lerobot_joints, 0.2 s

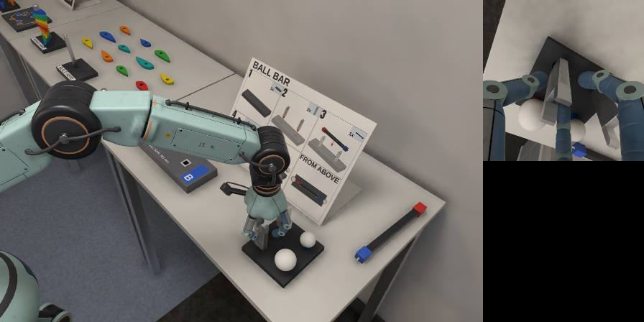R joints 54 53 57 7 66 -38, 381 -531 78, 0 0 -100, 95 -32 1, 40, tips 0 -28 146, 24 14 146, -24 14 146. Torso joints 280. Base. Camera -116 -734 820, 63 34 -70, 47 -88 0
{"j1.pos": 53.5, "j2.pos": 52.7, "j3.pos": 57.0, "j4.pos": 6.8, "j5.pos": 65.6, "j6.pos": -37.6, "grip.pos": 28, "thumb_x.pos": 0.0, "thumb_y.pos": -28.3, "thumb_z.pos": 146.2, "index_x.pos": 23.9, "index_y.pos": 14.0, "index_z.pos": 146.4, "middle_x.pos": -23.9, "middle_y.pos": 13.9, "middle_z.pos": 146.4, "t1.pos": 280.0, "forward.pos": 0.0, "left.pos": 0.0, "turn_left.pos": 0.0}

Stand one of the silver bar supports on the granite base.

{"j1.pos": 53.5, "j2.pos": 52.8, "j3.pos": 56.8, "j4.pos": 6.8, "j5.pos": 65.6, "j6.pos": -37.6, "grip.pos": 28, "thumb_x.pos": 0.0, "thumb_y.pos": -28.3, "thumb_z.pos": 146.2, "index_x.pos": 24.6, "index_y.pos": 14.1, "index_z.pos": 146.3, "middle_x.pos": -24.6, "middle_y.pos": 14.0, "middle_z.pos": 146.3, "t1.pos": 280.0, "forward.pos": 0.0, "left.pos": 0.0, "turn_left.pos": 0.0}
